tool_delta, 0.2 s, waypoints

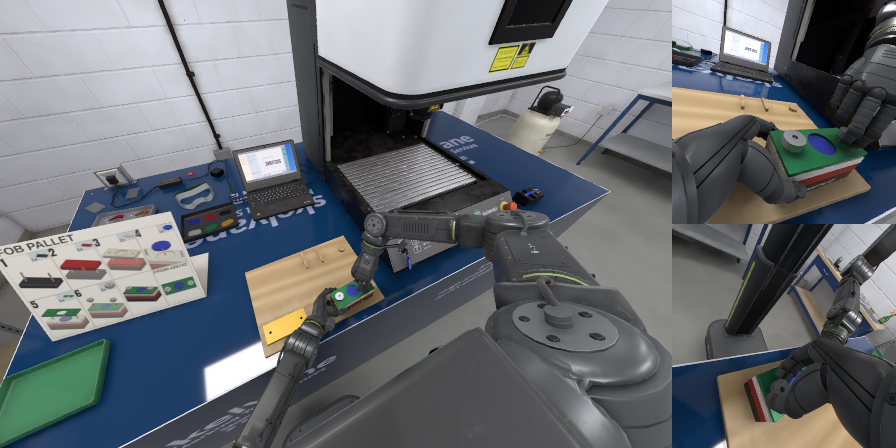R 95 639 344, 4 100 8, -45 9 -89, 20, tips 15 22 104, 19 54 104, 5 56 104, -8 34 54, -18 33 49. L 14 683 300, 75 55 37, 44 0 -90, 53, tips 13 -8 104, 20 -73 105, 5 -72 105, -9 -36 47, -19 -35 43. Base. Head -26 47. Camera 723, 0 73 68, 100 0 0

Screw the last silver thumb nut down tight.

R496503497500508595480t502537481i498483494m499484492r500500498l501500499 L501501500499500500486t501481498i500511500m500511498r501501500l501500500 B500500500
